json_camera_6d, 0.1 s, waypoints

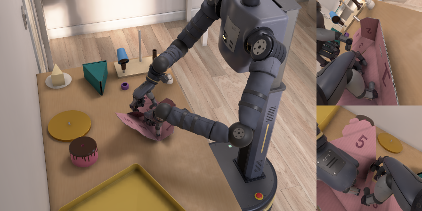R -61 25 1873, 11 88 46, -94 24 -22, 30, tips 16 16 107, 16 78 108, 6 44 75, -10 40 66, -21 39 60. L -15 106 1866, -13 76 64, 24 65 -72, 30, tips 16 -16 107, 16 -78 108, 6 -44 74, -10 -40 66, -21 -39 59. Base. Camera 2167, 0 -75 -66
{"right": {"position": [-0.061, 0.025, 1.873], "rotation": [0.307, 0.413, -0.857, -0.945, 0.241, -0.222], "gripper": 0.030, "thumb": [0.016, 0.016, 0.107], "index": [0.016, 0.078, 0.108], "middle": [0.006, 0.044, 0.075], "ring": [-0.010, 0.040, 0.066], "little": [-0.021, 0.039, 0.060]}, "left": {"position": [-0.015, 0.106, 1.866], "rotation": [0.961, -0.063, 0.268, 0.244, 0.646, -0.723], "gripper": 0.030, "thumb": [0.016, -0.016, 0.107], "index": [0.016, -0.078, 0.108], "middle": [0.006, -0.044, 0.074], "ring": [-0.010, -0.040, 0.066], "little": [-0.021, -0.039, 0.059]}, "base": [0.000, 0.000, 0.000]}

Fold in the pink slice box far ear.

{"right": {"position": [-0.061, 0.018, 1.873], "rotation": [0.307, 0.412, -0.858, -0.944, 0.243, -0.221], "gripper": 0.031, "thumb": [0.015, 0.015, 0.107], "index": [0.015, 0.078, 0.108], "middle": [0.005, 0.044, 0.074], "ring": [-0.010, 0.040, 0.067], "little": [-0.021, 0.038, 0.059]}, "left": {"position": [-0.014, 0.113, 1.873], "rotation": [0.963, -0.071, 0.262, 0.246, 0.632, -0.735], "gripper": 0.036, "thumb": [0.016, -0.016, 0.107], "index": [0.014, -0.089, 0.111], "middle": [0.006, -0.044, 0.075], "ring": [-0.010, -0.040, 0.066], "little": [-0.021, -0.039, 0.060]}, "base": [0.000, 0.000, 0.000]}
